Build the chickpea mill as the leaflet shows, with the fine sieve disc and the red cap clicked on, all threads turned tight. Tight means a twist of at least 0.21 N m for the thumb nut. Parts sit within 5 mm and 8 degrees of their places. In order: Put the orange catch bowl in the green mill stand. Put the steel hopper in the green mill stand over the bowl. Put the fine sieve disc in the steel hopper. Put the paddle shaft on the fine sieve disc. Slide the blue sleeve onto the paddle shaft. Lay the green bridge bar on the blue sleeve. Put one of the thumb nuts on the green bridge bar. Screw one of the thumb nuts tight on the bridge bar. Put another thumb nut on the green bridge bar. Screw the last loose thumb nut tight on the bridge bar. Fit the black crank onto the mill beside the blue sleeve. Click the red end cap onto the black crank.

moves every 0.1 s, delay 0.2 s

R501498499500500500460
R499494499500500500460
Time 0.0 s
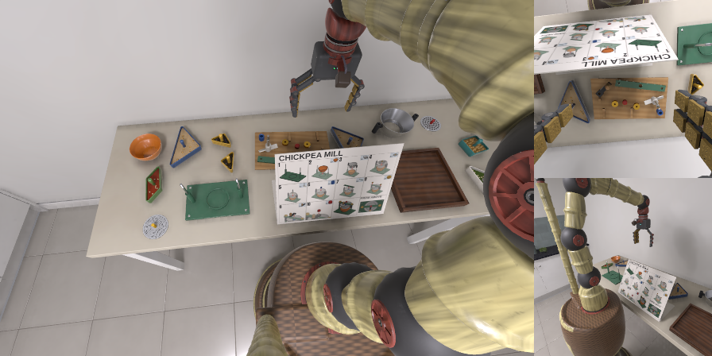C562 R535615365500600500400500495132e544524263

R494489500500501501460
R482490502500502501500
R467497504500503502460
R456507505500504502460
R452515506500505502460
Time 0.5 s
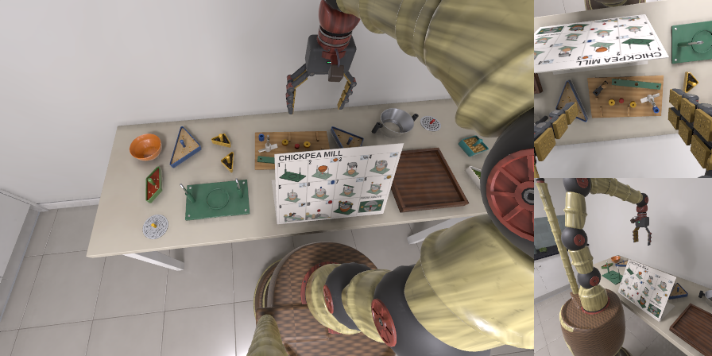C562 R530612366500600500400500497122e543524264

R452519507500505503460
R454521506500505504460
R455522505501505504460
R455523505501504503460
R455523505501504503464
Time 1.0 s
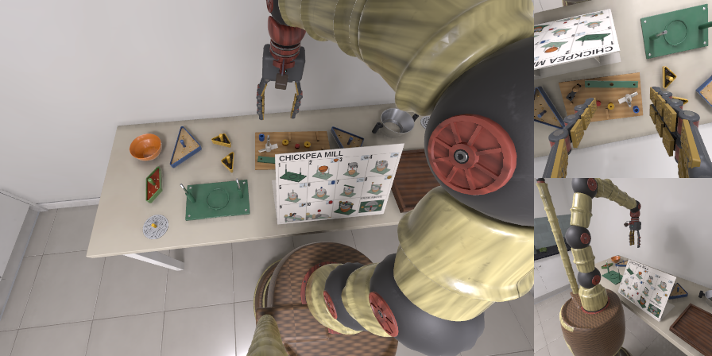C562 R503622370496600500400496506072e539526273

R454524506501505503500
R455524506501505504500
R455524506500504504500
R456524506501504503500
R456524506501505503500
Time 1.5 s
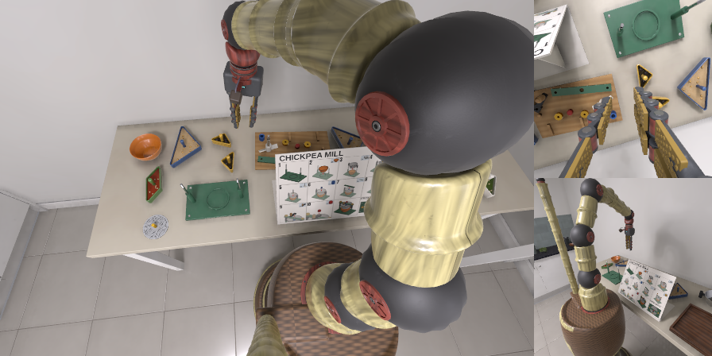C562 R481634373492600501401492514031e530530284

R455524506501505504500
R455524506501505504500
R455525506501505503500
R456525506501504503500
R456524506501504503500
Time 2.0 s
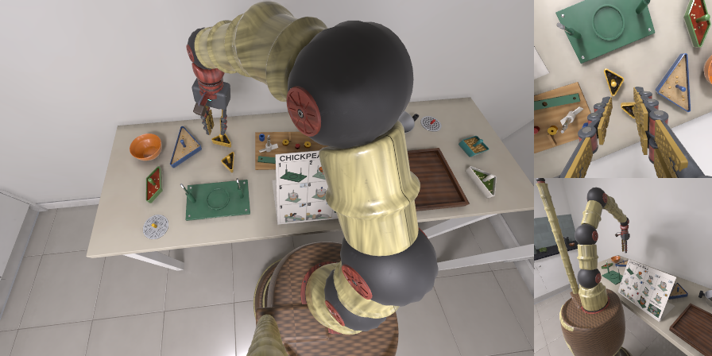C562 R456647377488599502403488522031e518537295

R456524506502505503500
R455524506502505504500
R455524506501504504500
R456523507501504503500
R456524506501505503500
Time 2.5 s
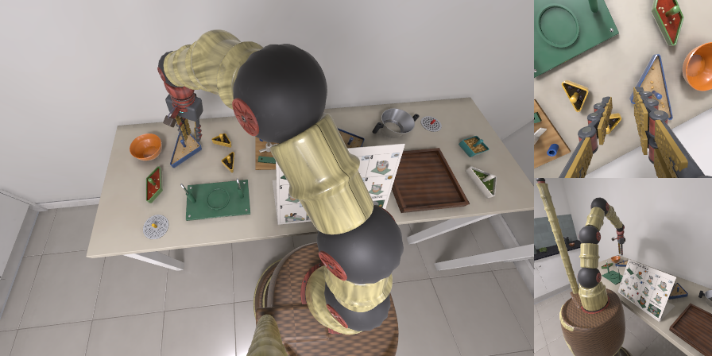C562 R429663381484599505406483531031e503548304

R457524506502505503500
R457524506502504503500
R458523506502504503500
R459523506502504503500
R462523506502504503500
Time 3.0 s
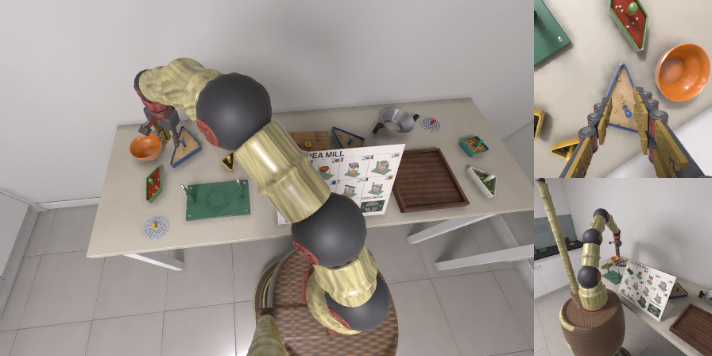C562 R405676385481598508410480538031e488562311

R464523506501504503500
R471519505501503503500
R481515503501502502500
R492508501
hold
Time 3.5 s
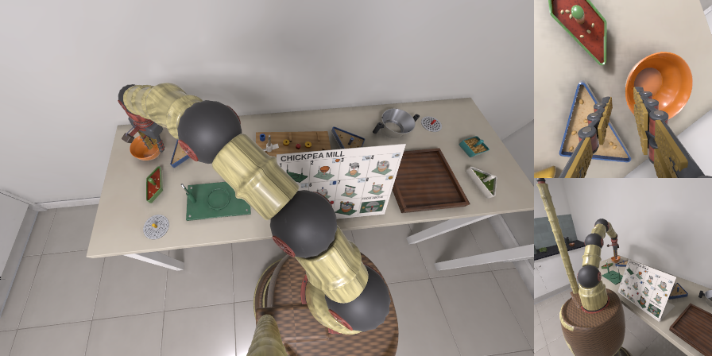C562 R387689388479597510413477544031e475579315

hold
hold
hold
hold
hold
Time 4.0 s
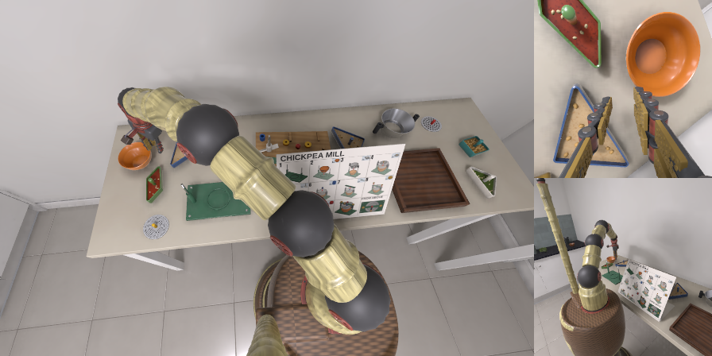C562 R385690388478597511414476544031e473582316

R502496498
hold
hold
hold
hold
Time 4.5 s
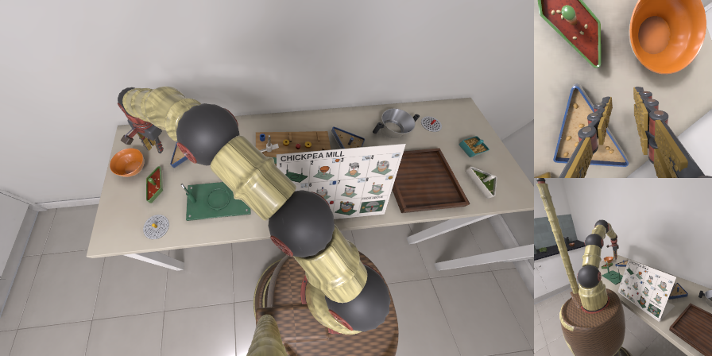C562 R385690388478597511414476544031e474581316

R498492497500498501500
R495487493500496501500
R488487486501491500500
R481494479501486500500
R477500476500483500500
R478505477500484500500
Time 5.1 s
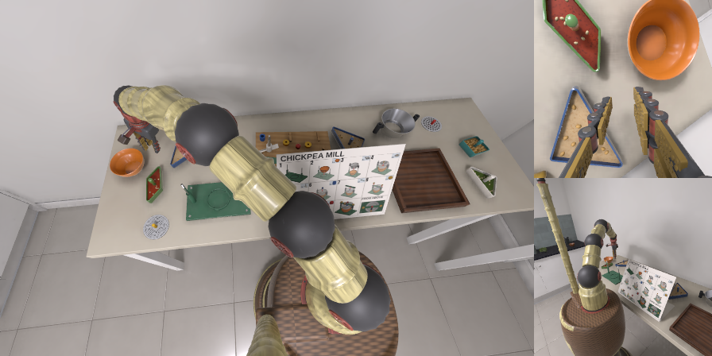C562 R382687385477597510411475538031e473580314

R482511482500487500500
R487517487500490500500
R491522493
R494522497
R497517499500500501500
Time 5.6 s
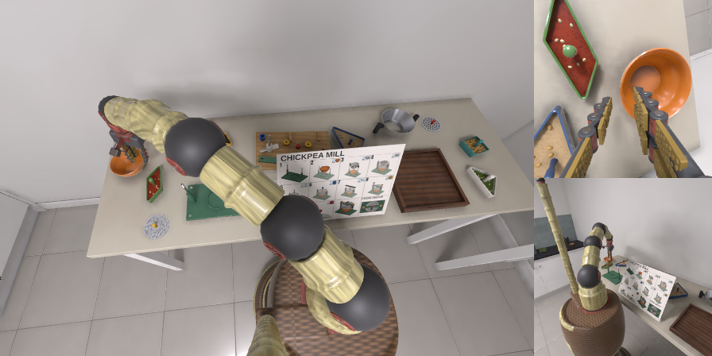C562 R372692376476597504404476513031e467587313

R499510499
R500503499
hold
hold
hold
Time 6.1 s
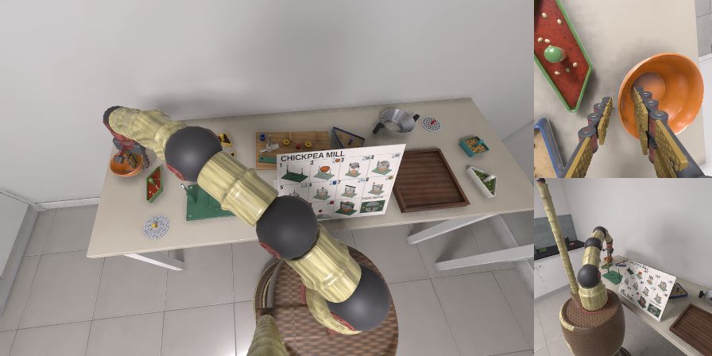C562 R369701375476597503404475512031e465593314

hold
hold
hold
R502497498
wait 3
R501498499500500500469
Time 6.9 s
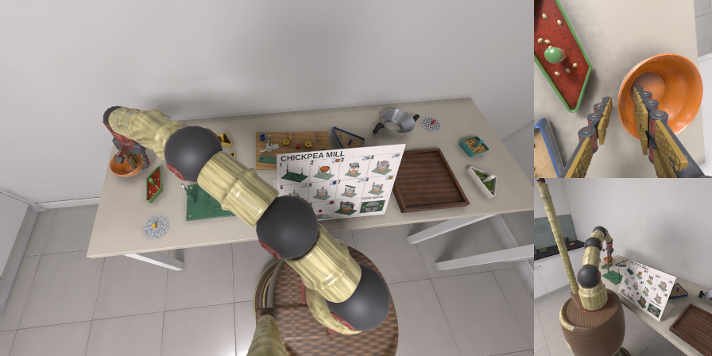C562 R369701375475597503404475512031e465593314

hold
R502498499
hold
hold
hold
hold
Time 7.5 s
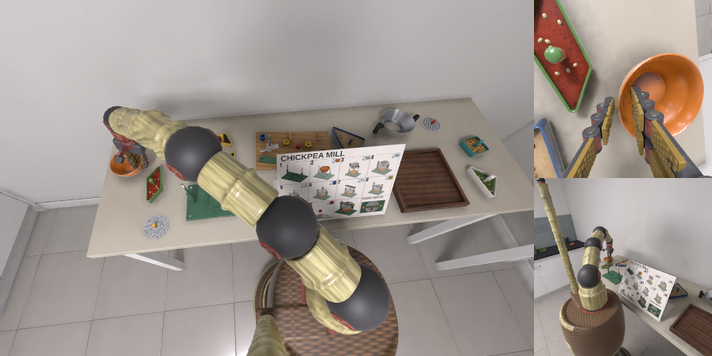C562 R369701375476597503404475512024e465593314

hold
hold
hold
hold
hold
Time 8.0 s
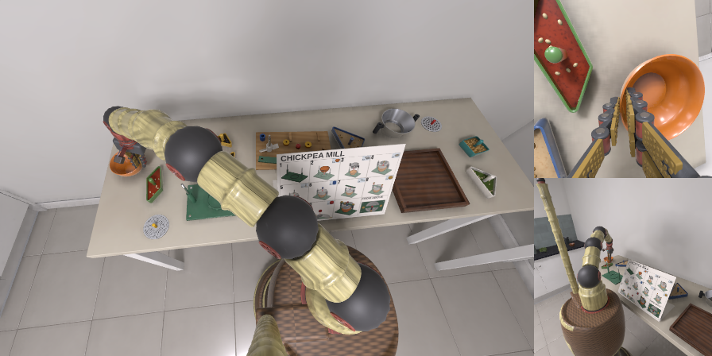C562 R369701375476597503404475512008e465593314

R501496499
R501489499
R501480499501500500500
R502465498
R506456496501501500500
R518455491500504501500
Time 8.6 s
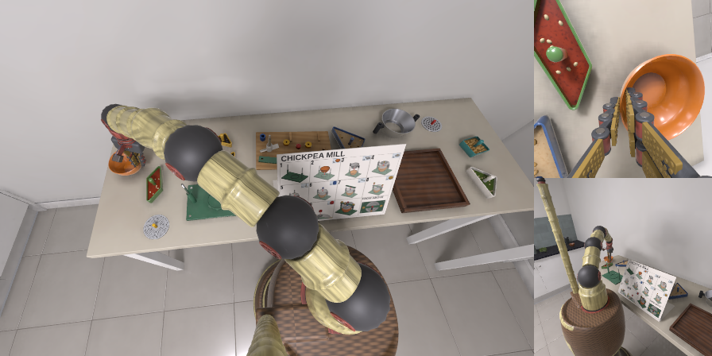C562 R369698375476597504404476512008e465591313

R531462484500507501500
R539468480500508500500
R541471479500509499500
R541475478499510499500
R542477478499510500500
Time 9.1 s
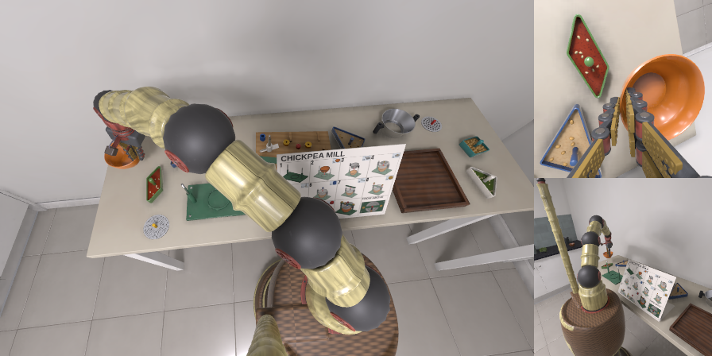C562 R380678369476597507405475520008e475570306

R543477478500509500500
R544478477500510499500
R544479477499510499500
R543479477499510499500
R543479477500510500500
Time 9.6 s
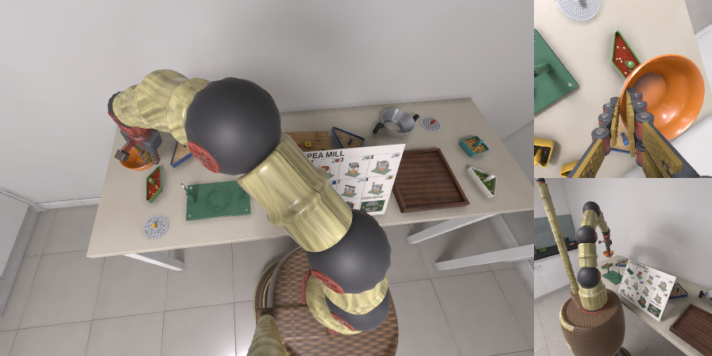C562 R400667359477597511410474535008e492549294

R543480477500510500500
R544480477499510499500
R544481478499510499500
R543482479500510499500
R543483478500510500500
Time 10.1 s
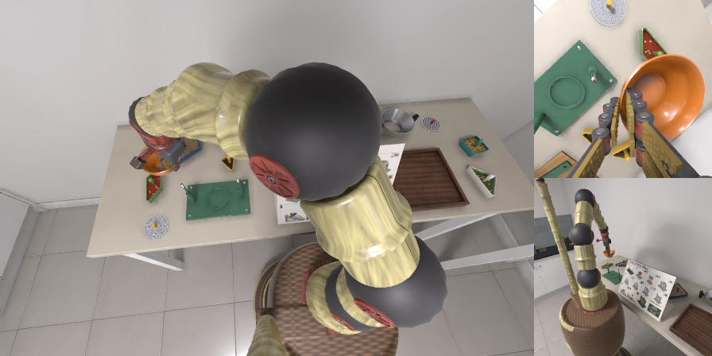C562 R423658347479597515418475552008e510536280

R542485478500510500500
R542488478500510499500
R540493479500509499500
R536499481500508500500
R526505487499506500500
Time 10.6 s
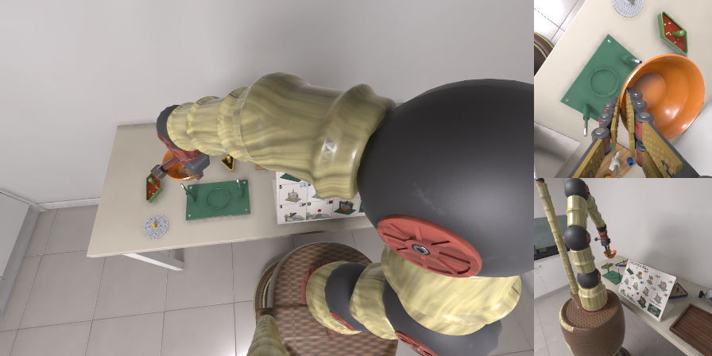C562 R445650336482597518429475566008e529528266

R514509493499503499500
R505506498500501499500
hold
hold
R502497498
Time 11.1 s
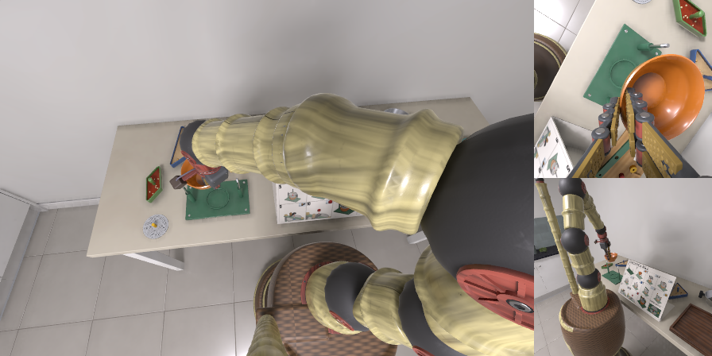C562 R458653329485597519437476574008e535528261

hold
hold
hold
R500499499
hold
